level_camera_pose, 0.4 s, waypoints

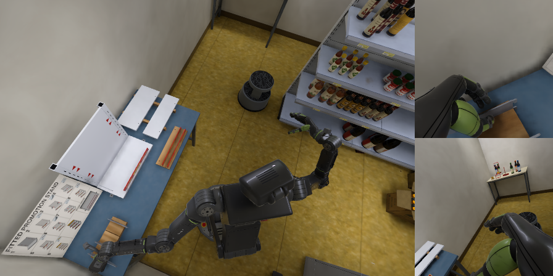R 541 902 501, -83 50 24, 24 -7 97, 96, tips 15 -12 123, 21 106 124, 4 106 125, -13 107 122, -28 104 102. L -531 1312 -203, -32 94 13, 37 -1 93, 20, tips 15 -30 125, 24 -64 126, 6 -64 125, -10 -40 66, -21 -40 59. Base. Camera 1394, 7 91 40, 100 -8 0
R635725375417550524524493597096t500500500i500500500m500500500r500500500l500500500 L367828199468594513537499593020t500500500i500500500m500500500r500500500l500500500 B500500500

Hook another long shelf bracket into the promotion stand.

L367833200468594513537499593020m500500501
